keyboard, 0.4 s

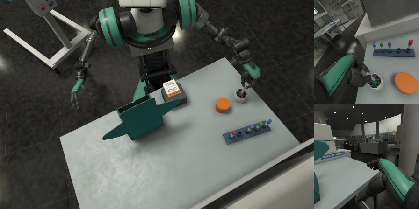R -500 998 523, 43 61 -67, -57 -39 -72, 96, tips 15 -12 123, 21 106 124, 4 106 125, -13 107 122, -28 104 102. L 379 952 557, -10 97 -21, -80 4 60, 0, tips 15 -37 124, 17 -57 125, 6 -45 63, -10 -43 56, -22 -42 51. Base. Camera 1099, -8 89 44, 100 9 0

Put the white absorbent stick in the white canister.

L> a1 f8
